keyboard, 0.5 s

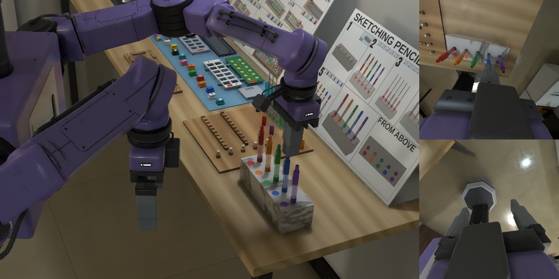R -79 707 866, 0 100 0, -2 0 -100, 94. L 177 790 1140, -1 100 0, 39 0 -92, 1. Base. Camera 953, 1 56 83, 100 -2 0

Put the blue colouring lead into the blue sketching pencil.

L> z10
